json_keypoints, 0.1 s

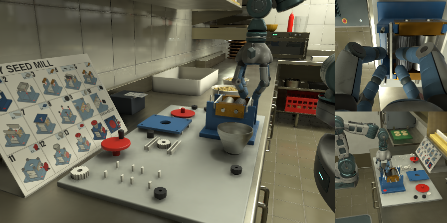R 365 -155 1003, 0 0 -100, 69 -72 0, 30, tips 0 -25 158, 24 0 158, 0 24 157, -24 0 157. Base. Camera 308 717 1199, 35 -89 -30, -93 -37 1
{"arm": {"points": [364.7, -155.0, 1122.9, 347.8, -137.1, 1002.9, 382.3, -173.1, 1003.0], "thumb": [0.0, -24.9, 157.8], "index": [24.0, 0.0, 157.6], "middle": [0.0, 24.0, 157.3], "ring": [-23.7, 0.0, 157.2]}, "base": [0.0, 0.0, 0.000]}

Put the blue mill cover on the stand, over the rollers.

{"arm": {"points": [369.6, -154.2, 1136.6, 332.5, -114.1, 1016.5, 407.3, -194.5, 1016.7], "thumb": [0.0, -59.4, 157.8], "index": [60.6, 0.0, 157.6], "middle": [0.0, 61.1, 157.3], "ring": [-60.8, 0.0, 157.2]}, "base": [0.2, 0.0, 0.000]}
